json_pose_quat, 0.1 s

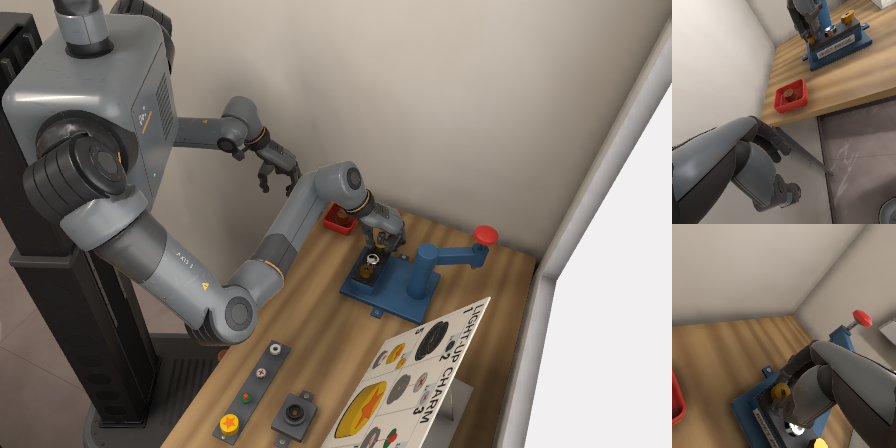R 554 31 75, 0 1 -100, 100 0 0, 17, tips 15 30 123, 25 64 125, 6 62 124, -13 41 57. L 313 236 44, -10 -1 -99, -99 -5 10, 40, tips 17 -18 123, 26 -75 124, 6 -75 125, -13 -40 67. Base. Camera 386 -759 932, 6 70 -71, 100 -2 6
{"right": {"position": [0.554, 0.031, 0.075], "rotation": [0.004, -0.709, -0.705, -0.003], "gripper": 0.017, "thumb": [0.015, 0.030, 0.123], "index": [0.025, 0.064, 0.125], "middle": [0.006, 0.062, 0.124], "ring": [-0.013, 0.041, 0.057]}, "left": {"position": [0.313, 0.236, 0.044], "rotation": [0.039, 0.724, -0.688, -0.035], "gripper": 0.040, "thumb": [0.017, -0.018, 0.123], "index": [0.026, -0.075, 0.124], "middle": [0.006, -0.075, 0.125], "ring": [-0.013, -0.040, 0.067]}, "base": [0.000, 0.000, 0.000]}

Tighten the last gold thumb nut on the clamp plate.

{"right": {"position": [0.555, 0.032, 0.075], "rotation": [-0.001, -0.870, -0.494, -0.002], "gripper": 0.002, "thumb": [0.021, 0.056, 0.113], "index": [0.024, 0.048, 0.119], "middle": [0.006, 0.050, 0.119], "ring": [-0.013, 0.042, 0.057]}, "left": {"position": [0.314, 0.236, 0.044], "gripper": 0.041, "ring": [-0.013, -0.040, 0.066]}, "base": [0.000, 0.000, 0.001]}
